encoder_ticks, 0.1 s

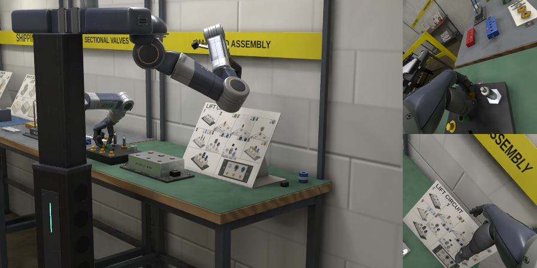R joints 55 66 -56 110 51 -98 32, 496 -257 345, 0 0 -100, 100 0 0, 96, tips 15 -12 123, 24 105 124, 6 106 125, -10 40 66, -21 39 60. L joints 38 44 -61 58 4 -99 113, 512 392 51, 0 0 -100, 23 -97 0, 14, tips 15 -33 124, 24 -63 125, 6 -62 124, -10 -40 63, -21 -39 57. Torso joints 776. Base. Camera -1381 -1355 571, 83 53 -18, 54 -84 0
2677,2795,1414,3301,2623,929,2410,96,15,-12,123,24,105,124,6,106,125,-10,40,66,-21,39,60,2477,2546,1351,2711,2090,917,3331,14,15,-33,124,24,-63,125,6,-62,124,-10,-40,63,-21,-39,57,776,0,0,2048

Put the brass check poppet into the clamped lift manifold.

2677,2795,1414,3301,2623,928,2410,96,15,-12,123,24,105,124,6,106,125,-10,40,66,-22,39,60,2480,2546,1351,2715,2089,914,3330,0,16,-48,119,23,-54,122,6,-54,122,-10,-40,61,-21,-40,55,776,0,0,2048
